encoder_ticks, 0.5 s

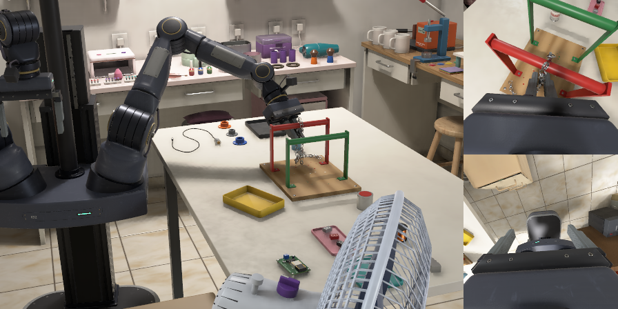R joints -41 34 -2 59 -15 99 38, 445 11 1078, 0 0 -100, 0 -100 0, 110. L joints -14 -43 -82 100 -13 36 -56, 110 678 894, 61 36 -71, 51 -86 0, 12. Torso joints 394. Camera 1861 317 1525, -93 9 -35, 11 99 -3
1583,2435,2026,2722,1883,3179,2484,110,1893,1560,1114,3186,1900,2458,1410,12,394

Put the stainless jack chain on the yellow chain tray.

1583,2436,2026,2722,1883,3179,2484,110,1893,1560,1114,3186,1900,2459,1410,0,394
